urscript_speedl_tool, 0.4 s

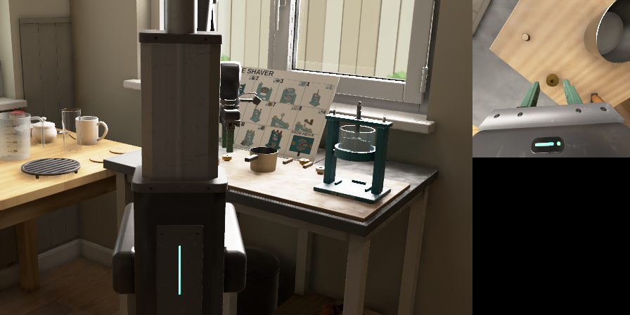R -13 445 1732, 0 100 0, 26 0 -97, 47. Base. Camera 505, 1 27 96, 100 -3 0

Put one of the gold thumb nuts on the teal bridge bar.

speedl(in_tool([-0.002, 0.004, 0.002, 0.00, 0.00, 0.00]), a=5)
rq_move(145)
set_base([0.000, 0.000, 0.000])
